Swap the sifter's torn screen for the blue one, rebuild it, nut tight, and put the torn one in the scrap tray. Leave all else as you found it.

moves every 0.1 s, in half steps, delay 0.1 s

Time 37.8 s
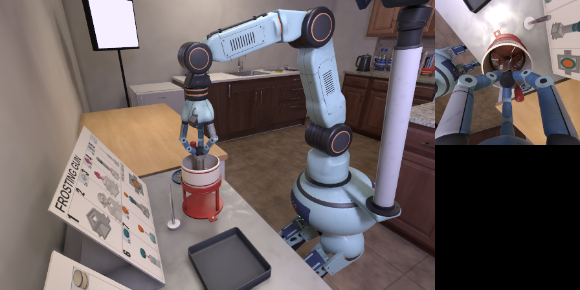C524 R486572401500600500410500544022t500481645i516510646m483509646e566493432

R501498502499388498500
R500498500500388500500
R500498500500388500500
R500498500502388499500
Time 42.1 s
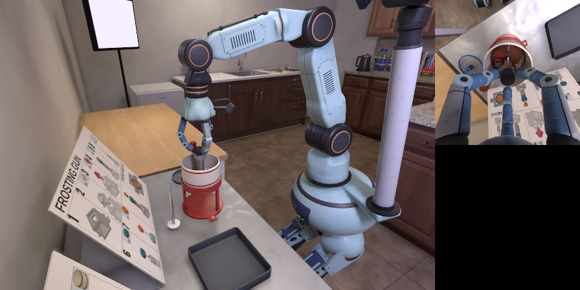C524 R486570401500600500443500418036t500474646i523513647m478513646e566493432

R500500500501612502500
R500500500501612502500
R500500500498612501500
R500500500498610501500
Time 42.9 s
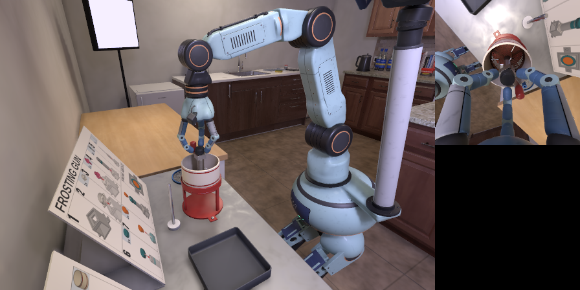C524 R486570401500600500424500565036t500474646i523513647m478513646e566493432

R500500500501612502500
R500498500501614502500
R500500500500612500500
R500500500498612501500
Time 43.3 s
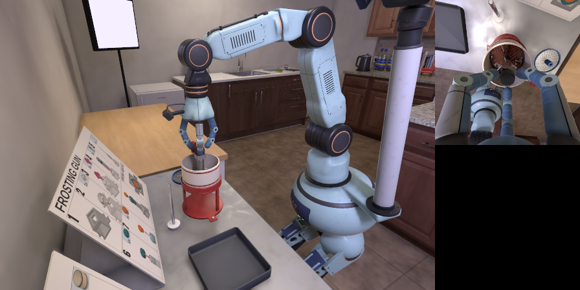C524 R486570401500600500487500599036t500474646i523513647m478513646e566493432

R500500500501612502500
R500504500501612502500
R500510500500604500500
R500508500500564500500
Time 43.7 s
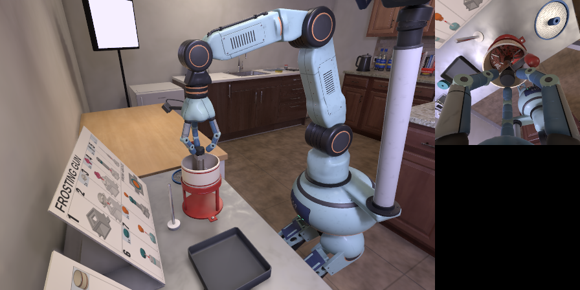C524 R486571401500600500572500569036t500474646i523513647m478513646e566493432

R500502500500524500500
hold
hold
Rt500503500i496498500m503498500
hold
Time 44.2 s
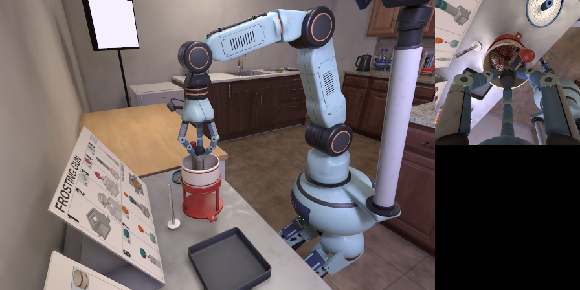C524 R486572401500600500584500554036t500474646i523513647m478513646e566493432

Rt500503500i496498500m503498500
Rt500503501i496498500m504498500
Rt500503500i496498500
Rt500504500i496497500m504498500
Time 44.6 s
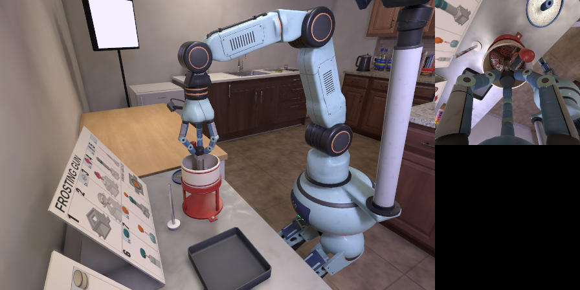C524 R486571401500600500584500554027t500478646i518511647m481511646e566493432

Rt500501500i499499500m500499500
Rt500505498i493496496m506496497
Rt500510496i487493493m512493494
Rt500513494i483490490m517491491
R500498500500492500500i484491491
R500496500500454500500
R500492500500412500500m515491492
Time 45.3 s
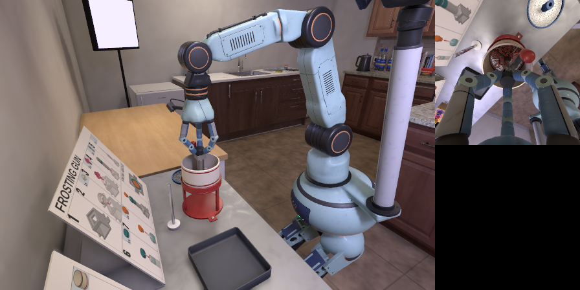C524 R486572401500600500580500560023t500481646i516510646m483510646e566493432

R502492499500392500500
R502492499500388500500i485490492m516493492
R500492500500388500500
R500494500499388498500
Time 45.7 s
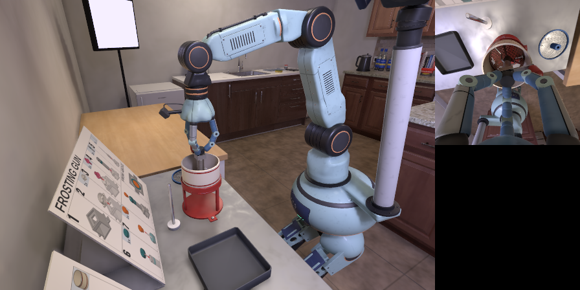C524 R486571401500600500524500597023t500481646i516510646m483509646e566493432

R502494499499388498500
R502494499500388500500
R502494499500388500500i486489491m517493491
R500494500499388498500
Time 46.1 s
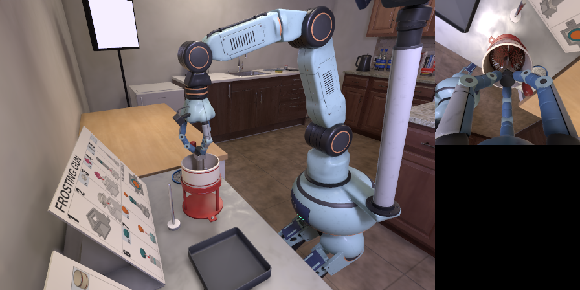C524 R486571401500600500436500577022t500481646i516510646m483509646e566493432

R500494500499388498500
R500494500500386500500
R500494500500388500500
R500494500502388499500
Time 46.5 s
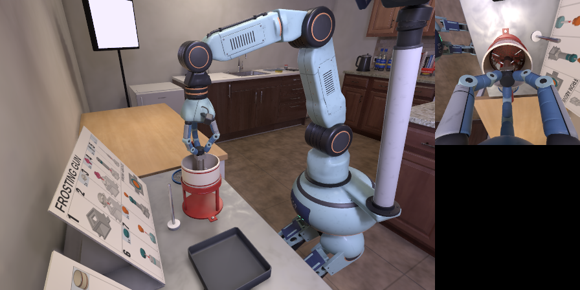C524 R486571401500600500400500503022t500481646i516510646m483509646e566493432

R500494500502388499500
R500494500499388498500
R501494502499388498500
R501494502500388500500
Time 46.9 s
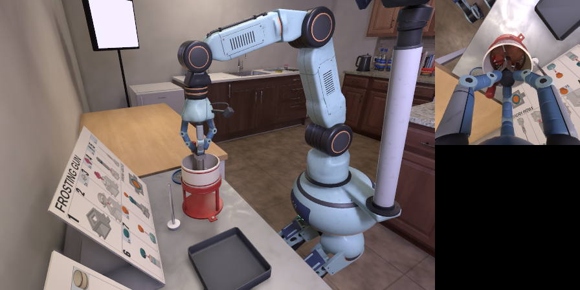C524 R486571401500600500431500428022t500481646i516510646m483509646e566493432

R500494500500390500500
R500494500500388500500
R500494500502388499500
R500494500502388499500
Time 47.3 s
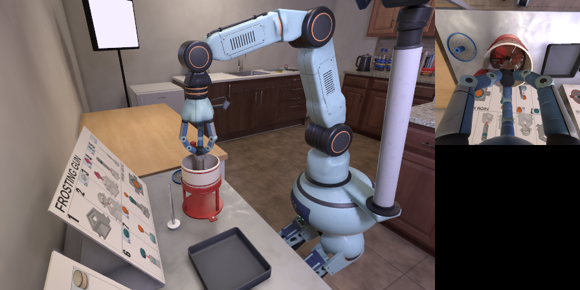C524 R486571401500600500506500400022t500481646i516510646m484509646e566493432

R500496500500388500500
R500496500499388498500
R500494500500388500500
R500500500500390500500m515494492
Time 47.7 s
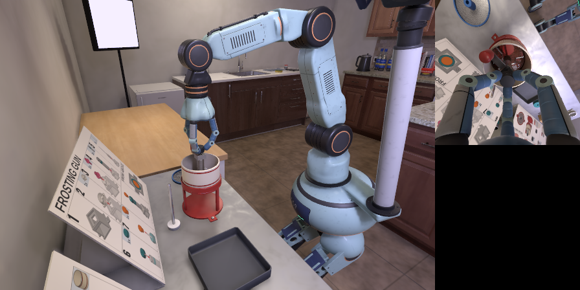C524 R486570401500600500578500438022t500481646i517509646m484509646e566493432

R501502502500388500500
R501502502501396497500
R500500500502434499500
hold
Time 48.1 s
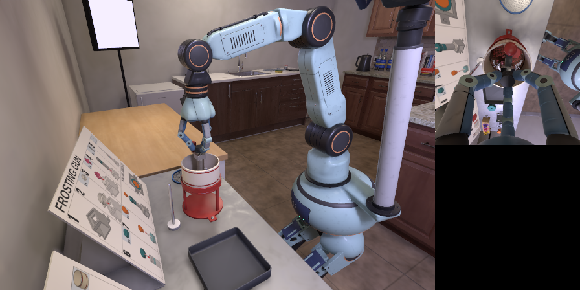C524 R486570401500600500599500510022t500481646i517509646m484510645e566493432

R502500499500496500500
hold
hold
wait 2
R500486500i484490491m514492493
